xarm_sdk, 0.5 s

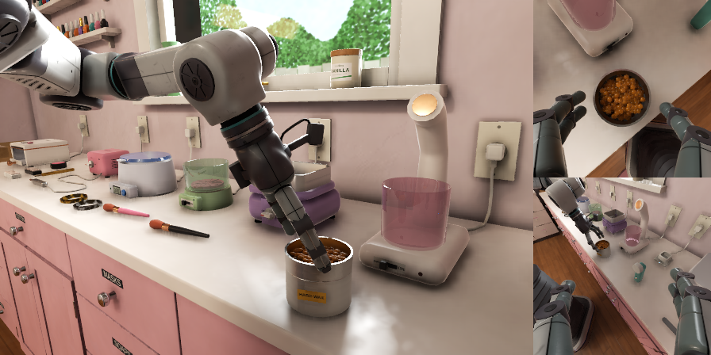R 569 -5 300, -9 82 -56, 99 13 4, 126, tips 0 -75 146, 12 74 147, -12 74 147. L 397 349 90, 43 3 -90, 7 -100 0, 102, tips 0 61 145, 12 -58 146, -12 -58 146. Camera 313 -70 272, 8 97 -23, 100 -9 -3
right.set_servo_cartesian([568.6, -5.1, 300.0, 176.0, -55.6, 101.1])
right.set_gripper_position(850)
right.move_thumb(0.0, -74.9, 145.6)
right.move_index(11.5, 73.6, 146.7)
right.move_middle(-11.5, 73.6, 146.7)
left.set_servo_cartesian([396.7, 348.7, 90.3, -179.9, -25.5, 4.0])
left.set_gripper_position(689)
left.move_thumb(0.0, 61.4, 145.3)
left.move_index(11.5, -57.6, 146.3)
left.move_middle(-11.5, -58.1, 146.4)

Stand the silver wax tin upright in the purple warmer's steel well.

right.set_servo_cartesian([568.6, -5.2, 300.0, 176.0, -55.6, 101.1])
left.set_servo_cartesian([410.2, 349.4, 63.5, -179.9, -25.6, 4.0])
left.set_gripper_position(579)
left.move_thumb(0.0, 54.7, 145.4)
left.move_index(11.5, -46.7, 146.3)
left.move_middle(-11.5, -47.2, 146.3)
